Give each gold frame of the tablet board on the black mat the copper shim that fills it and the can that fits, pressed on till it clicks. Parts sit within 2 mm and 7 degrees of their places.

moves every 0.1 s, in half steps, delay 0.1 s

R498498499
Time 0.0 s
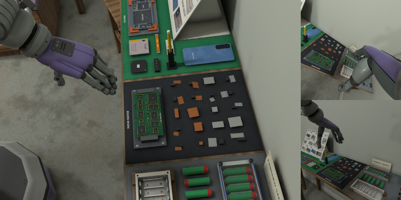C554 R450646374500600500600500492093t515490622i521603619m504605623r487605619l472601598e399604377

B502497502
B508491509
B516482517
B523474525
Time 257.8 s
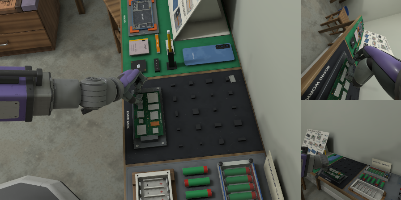C554 R471718416557582500500501600000t517536604i519558604m507533578r492530570l483531562e423665382

R497502484484502516500i499503500m500501503r499501503l500501506
R498508493m500501503r499501503
R499514497m499501503r499501503l500501504
R498516499r500501503
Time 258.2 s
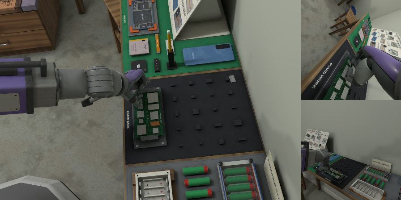C554 R470719413547588490500512599000t517534604i518561604m507535582r491531575l482532568e427661384

R499520497m500501503r500500502
R499522497
R497520497i499502503m500501502
Ri499502505
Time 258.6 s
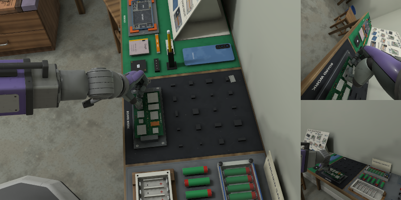C554 R471720414547588490501511599000t517534604i519560601m507536586r491531578l482532570e428662385

Ri499503505
Ri499503506
Rt500498500i498507507
R495504496t500494501i497512508
R497490497t500493502i497515508
R498486499t500495500i497516506
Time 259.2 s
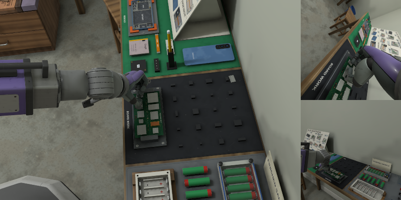C554 R470719413546588490500511599005t517530604i518562605m506536587r491531578l482532570e427661384

R504484501499498497500t500498499i498513503
R520484504501496496500i500500498
R541484509504494495500i501494497
R567490515504494493500i501493497
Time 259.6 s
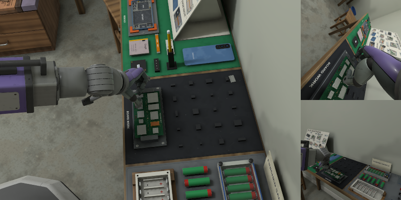C554 R472716414548587491499511599015t517526604i516576609m506536587r491531578l482532570e429660384

R584496518506492494500
R594500521506492494500
R594500521506494494500
R596498522506494494500
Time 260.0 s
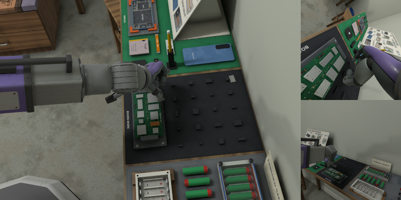C554 R489715418551586497494508600012t517526604i517570606m506536587r491531578l482532570e444661386

R594498521506494494500
R591498522506494494500
R593498523506492494500
R594498521506492494500
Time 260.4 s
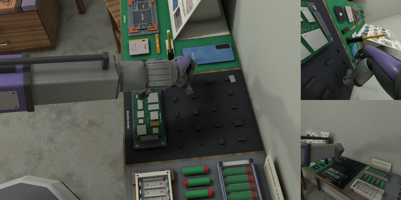C554 R512715424555583503489503599012t517526604i517570606m506536587r491531578l482532570e470664390

R594498521506494494500
R594500521507494492500
R590506520506494494500
R571512516506494494500
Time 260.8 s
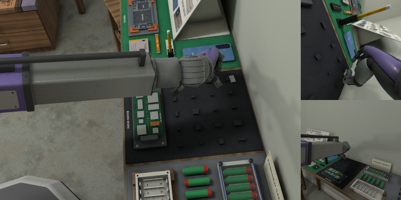C554 R530715429558581509484500599012t517526604i517570606m506536587r491531578l482532570e485666392

R549516511506494494500
R522512503506496495500
R504506499
hold
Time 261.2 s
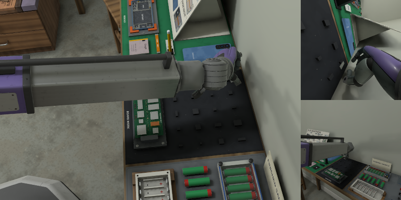C554 R542719432560579515480497598012t517526604i517569606m506536587r491531578l482532570e496671392

R498498499
hold
hold
R498510499
R498522499
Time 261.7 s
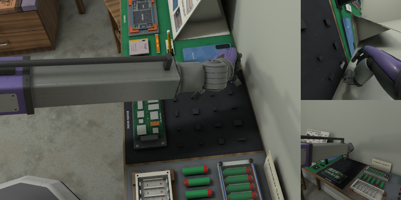C554 R542719432560579515480496598012t517526604i517569606m506536587r491531578l482532570e496671392

R500526500
R498524499
R499518497
R499510497
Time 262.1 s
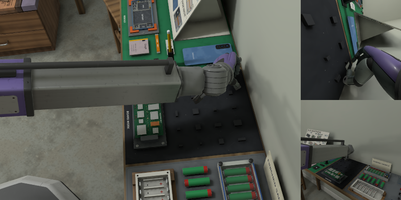C554 R542724432560579515480496598012t517526604i517570606m506536587r491531578l482532570e496676393

hold
Rt500498500
Rt500499500i500497499
Rt500503499i501493497m500499497r500499497l501500498
Rt501507498i502490495m500498496r500499496l502499496
Rt501506499i501492497m500498496r500499496
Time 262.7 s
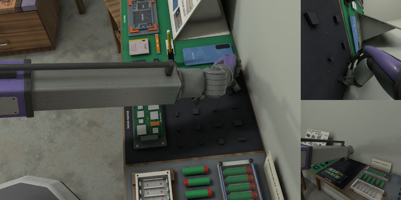C554 R542725432560579515480496598011t517526603i517568605m506536586r491531578l482532570e496677393

Rt501504500m500498496r500499496l502499496
Rt501501501i500499501m500498496r500499496l501499496
R500496500m500499496r500499496l501499496
R500494500i500498500m500499496r500499496
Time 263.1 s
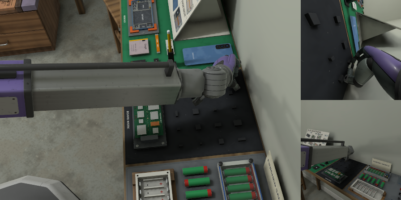C554 R541725432560579515480496598004t517530603i518564604m506533580r492530573l483531564e496677392

R498488499t501502500i501497499r500500496l500501499
R497468497500504500500m500500498l500501501
R494452494500510500500t499502499m500501500
R483452488500522500500m500501501r500500499l500500502
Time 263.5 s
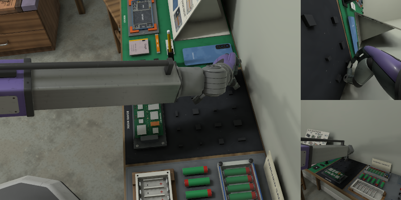C554 R541721432560579514482497598003t518530604i519564605m507533576r492529569l483531561e495672393

R472462481500532500500
R460476473503536499500r500501500
R451490468503536499500
R448498467500536500500
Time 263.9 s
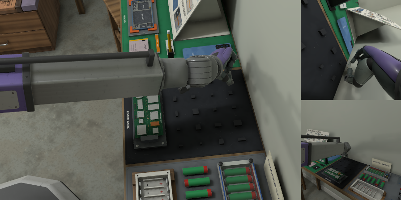C554 R535715427562579500505496600003t517531604i519564605m507533577r492530570l483531562e480668393

R448498467500536500500
R448498465500538500500
R448498465500538500500
R448498465500536500500i500496498
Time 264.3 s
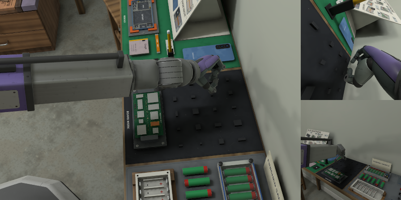C554 R524715419559579484532495595003t517531604i519564605m507533577r492530570l483531562e463667393

R448498467500536500500t500502499i500495498r500499499
R448498467500536500500m500500499r500499498l501500500
R448498465500538500500
R448500465500538500500r499500497
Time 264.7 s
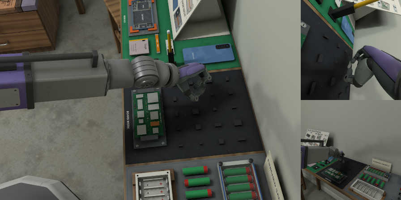C554 R513715411553579469555495583003t517531604i518564605m507533577r492529570l483531562e449667395

R448500465500538500500
R448498465500538500500
R450498465497538501500
R449498463497538501500
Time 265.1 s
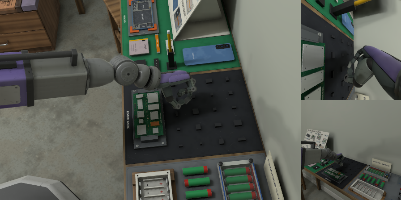C554 R503715405545579458573494568003t517530604i518564605m507533576r492529569l483530562e440666396

R449498463500538500500
R448500465500538500500
R450500465500538500500
R448502465498538499500
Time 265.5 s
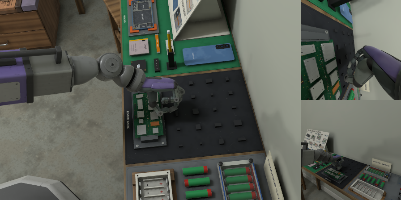C554 R491715396531579447590494543003t517531604i518564605m507533576r492530569l483530562e429666399

R450504465497538501500
R461506471499538502500
R473508479499536502500
R485512489499524502500
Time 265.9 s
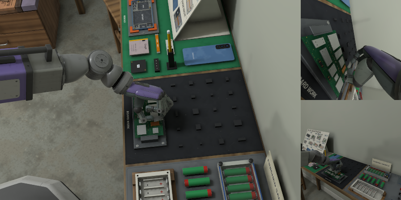C554 R481716390516579441598493517003t517531604i518564605m507533576r492530569l483530562e425667402

R495514496
R499510497t499501498i501497498r500500499
R499506497m500500501
Rr500500501l501501502
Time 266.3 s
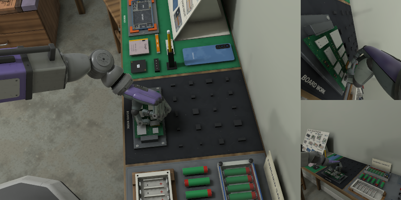C554 R480718389511579439599494510003t517531604i518564605m507533576r492530569l483530562e426669403

hold
hold
R501502498t500501500i500498499r500500499l501500500
Rt500500501i500499500l500500499
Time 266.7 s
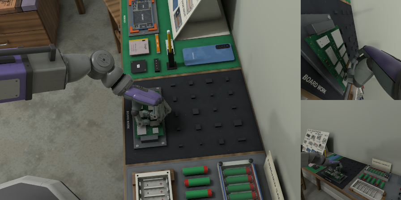C554 R479719389511579439599494510003t517531603i518564605m507533577r492530570l483531563e426669403

R501494498508500509500t500499500i500501500
R499486497515500519500
R487488496521502526500t500498499i499503500m500501502r500500502l500500502
R476494495521502526500t500498500m500501505r500500504l500500505
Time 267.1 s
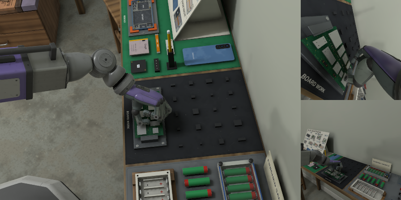C554 R479718389503583445599503510005t517530604i518565605m507533577r492530570l482531562e429663400

R480500496515500517500m500502507r499501506l500501506
R492506500t501499501m500501505r499501503l500501506
R498514499m500501503r500501503
R498518499m500501503r500501502
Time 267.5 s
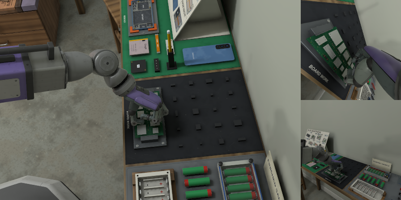C554 R476719389495588452599512510008t517528604i518567604m507535584r491531576l482531568e430662397

R498520499l500501502
R498524499i500501503
hold
R496520501499500504500i499502505
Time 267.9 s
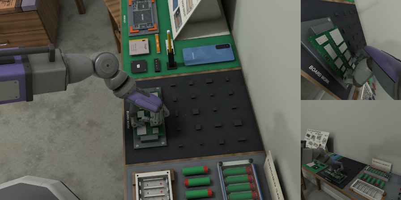C554 R476720388495588453599510510008t518528604i518566602m507536586r491532578l481532570e430663397

Ri499503506
hold
R497518501t499497500i498507507
R497504501t499494500i498512506
R498490499t499492502i498517506
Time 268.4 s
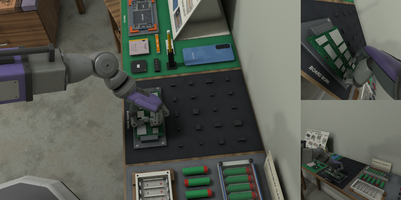C554 R476719389495588453599511510012t517525604i518567604m507536586r491532578l481532570e429662397

R499484497t499491503i497522505
R501478498i498518502
R500450500498500499500i499502499
R503420503499502496500i501494498
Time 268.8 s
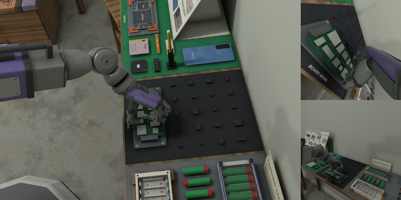C554 R476715389494588453599512510031t516516607i515589609m507536586r491532578l481532570e429659397

R508406509499502491500i501492498
R512410514495504488500
R512428514496504486500
R511452512496504486500
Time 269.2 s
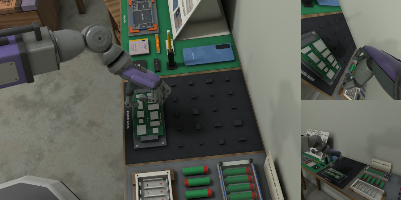C554 R478696391499587451600505508027t516516607i516581607m507536586r491532578l481532570e428646400

R506478508
R503498503499502496500
hold
R499500497
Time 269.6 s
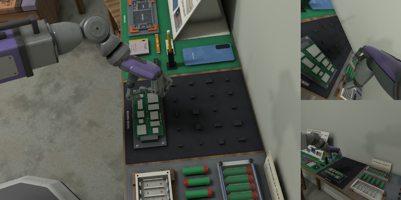C554 R479693393503587450600500506027t516516607i516580607m507536586r491532578l481532570e428643402

hold
hold
hold
hold
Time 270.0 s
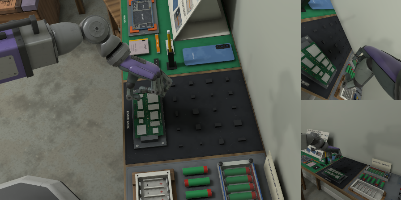C554 R479693393503587450600500506027t516516607i516580607m507536586r491532578l481532570e427643402

hold
hold
hold
hold
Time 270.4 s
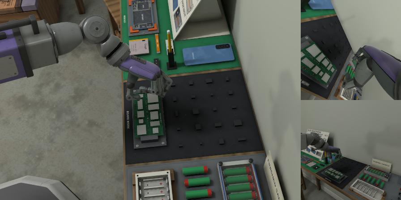C554 R479693393503587450600500506027t516516607i516580607m507536586r491532578l481532570e427643402

done
